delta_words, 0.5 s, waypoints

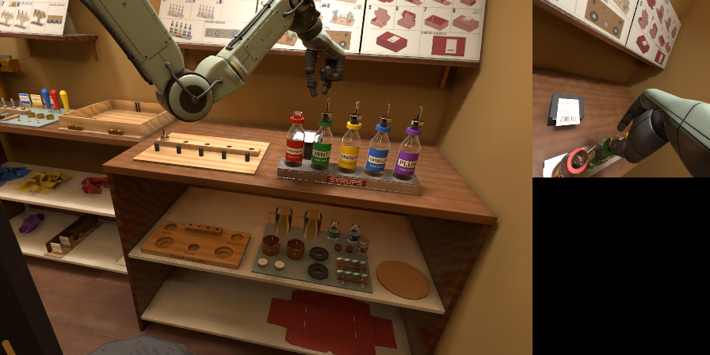R 163 158 900, 4 100 3, 83 -6 55, 9, tips 19 36 149, 21 77 150, 8 52 90, -13 48 80. Base. Camera 439, 2 45 89, 100 -4 0

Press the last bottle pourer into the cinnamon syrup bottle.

R left 108 down 27 away 41 ccw 1 open 1t500499500i500500500m500500499r500500500 B500500500
